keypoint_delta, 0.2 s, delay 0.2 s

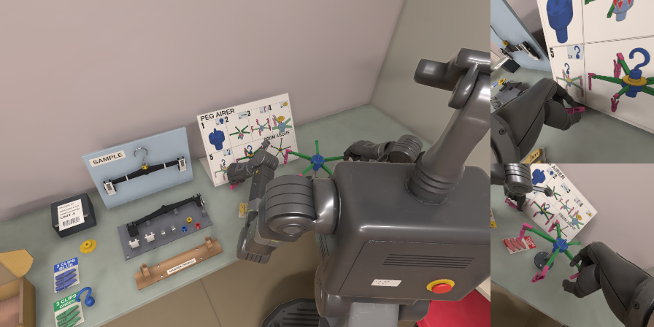R 388 716 761, -7 98 20, -54 -20 81, 19, tips 15 23 124, 15 71 126, 7 44 74, -10 40 66, -22 39 60. L -19 882 845, -2 98 22, 97 7 -25, 5, tips 16 -31 125, 16 -58 125, 7 -44 66, -10 -42 59, -21 -41 53. Base. Camera 1709, 1 68 73, 100 -1 0

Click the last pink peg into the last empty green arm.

R500500500502501496498499504t500500500i500500500m500500500r500500500l500500500 L491513492512494516521496515t500494499i501505499m500500500r500500500l500500500 B500500500
